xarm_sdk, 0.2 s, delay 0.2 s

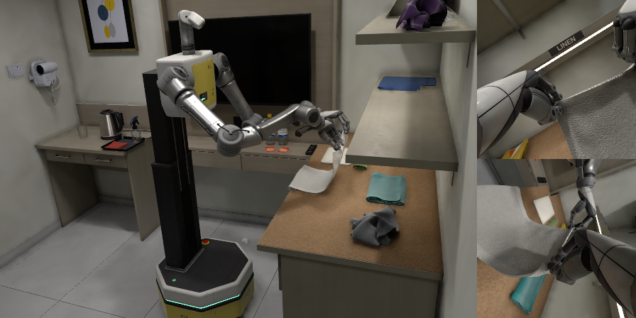R 759 -25 235, 60 5 -80, -8 100 0, 0, tips 18 46 132, 26 54 136, 7 48 133, -11 51 131. L 760 183 237, 62 -16 -77, -77 6 -63, 0, tips 18 -47 132, 28 -59 135, 7 -56 135, -11 -53 132. Base. Camera 1053 -1789 887, -37 85 -36, 92 37 -7
right.set_servo_cartesian([759.3, -25.3, 235.0, -180.0, 36.7, -175.5])
right.set_gripper_position(0)
right.move_thumb(18.1, 46.5, 131.8)
right.move_index(26.4, 53.6, 135.6)
right.move_middle(7.0, 48.0, 133.3)
right.move_ring(-11.1, 51.5, 131.5)
left.set_servo_cartesian([759.8, 183.0, 237.2, -140.8, -4.8, -98.5])
left.set_gripper_position(0)
left.move_thumb(18.1, -46.7, 132.1)
left.move_index(28.5, -59.4, 135.4)
left.move_middle(6.8, -56.4, 134.6)
left.move_ring(-11.0, -53.0, 131.5)
base.move(0.0, 0.0, 0.0)

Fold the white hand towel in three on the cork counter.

right.set_servo_cartesian([798.0, -27.5, 209.5, -180.1, 39.1, -175.7])
right.move_thumb(20.0, 69.8, 120.3)
right.move_index(19.4, 33.9, 125.9)
right.move_middle(6.0, 41.9, 130.0)
right.move_ring(-11.1, 52.2, 131.5)
left.set_servo_cartesian([798.7, 183.4, 212.2, -137.4, -5.0, -98.4])
left.move_thumb(21.1, -72.8, 120.1)
left.move_index(22.0, -42.4, 127.9)
left.move_middle(5.7, -49.0, 131.1)
left.move_ring(-11.1, -53.6, 131.5)
base.move(-0.1, 0.0, 0.0)
